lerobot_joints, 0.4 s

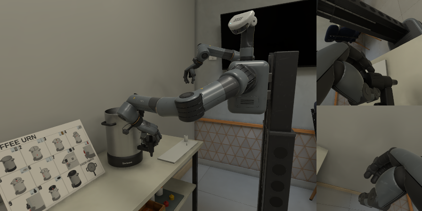R joints 113 128 -90 135 -97 83 -121, 401 -339 397, 1 0 -100, 87 -50 1, 30, tips 16 23 124, 26 70 125, 6 70 125, -13 40 66. L joints 45 63 -47 92 119 -94 -137, 496 218 137, 13 -43 -89, 96 29 0, 30, tips 17 -22 124, 25 -68 124, 6 -68 125, -14 -42 57. Torso joints 671. Base. Camera 116 1163 539, 33 -92 -20, -94 -33 -3
{"right_j1.pos": 112.9, "right_j2.pos": 127.6, "right_j3.pos": -90.4, "right_j4.pos": 134.6, "right_j5.pos": -96.9, "right_j6.pos": 82.9, "right_j7.pos": -121.3, "right_grip.pos": 32, "right_thumb_x.pos": 16.4, "right_thumb_y.pos": 23.2, "right_thumb_z.pos": 123.8, "right_index_x.pos": 25.7, "right_index_y.pos": 70.3, "right_index_z.pos": 124.6, "right_middle_x.pos": 5.6, "right_middle_y.pos": 70.0, "right_middle_z.pos": 124.5, "right_ring_x.pos": -13.1, "right_ring_y.pos": 40.3, "right_ring_z.pos": 66.4, "left_j1.pos": 44.8, "left_j2.pos": 62.7, "left_j3.pos": -47.2, "left_j4.pos": 92.3, "left_j5.pos": 118.6, "left_j6.pos": -94.4, "left_j7.pos": -137.5, "left_grip.pos": 31, "left_thumb_x.pos": 16.6, "left_thumb_y.pos": -21.9, "left_thumb_z.pos": 123.7, "left_index_x.pos": 25.5, "left_index_y.pos": -68.3, "left_index_z.pos": 124.1, "left_middle_x.pos": 5.6, "left_middle_y.pos": -68.5, "left_middle_z.pos": 124.8, "left_ring_x.pos": -13.5, "left_ring_y.pos": -42.3, "left_ring_z.pos": 56.8, "t1.pos": 671.3, "forward.pos": 0.0, "left.pos": 0.0, "turn_left.pos": 0.0}

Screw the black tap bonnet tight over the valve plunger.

{"right_j1.pos": 112.9, "right_j2.pos": 127.6, "right_j3.pos": -90.3, "right_j4.pos": 134.6, "right_j5.pos": -96.9, "right_j6.pos": 82.9, "right_j7.pos": -121.3, "right_grip.pos": 32, "right_thumb_x.pos": 16.6, "right_thumb_y.pos": 22.7, "right_thumb_z.pos": 123.4, "right_index_x.pos": 25.8, "right_index_y.pos": 70.4, "right_index_z.pos": 124.6, "right_middle_x.pos": 5.6, "right_middle_y.pos": 69.4, "right_middle_z.pos": 124.5, "right_ring_x.pos": -13.3, "right_ring_y.pos": 40.3, "right_ring_z.pos": 65.8, "left_j1.pos": 44.6, "left_j2.pos": 63.0, "left_j3.pos": -47.2, "left_j4.pos": 92.9, "left_j5.pos": 118.4, "left_j6.pos": -94.2, "left_j7.pos": -137.4, "left_grip.pos": 34, "left_thumb_x.pos": 16.5, "left_thumb_y.pos": -20.7, "left_thumb_z.pos": 123.7, "left_index_x.pos": 25.5, "left_index_y.pos": -69.3, "left_index_z.pos": 124.2, "left_middle_x.pos": 5.6, "left_middle_y.pos": -69.5, "left_middle_z.pos": 124.8, "left_ring_x.pos": -13.3, "left_ring_y.pos": -41.6, "left_ring_z.pos": 57.3, "t1.pos": 671.3, "forward.pos": 0.0, "left.pos": 0.0, "turn_left.pos": 0.0}
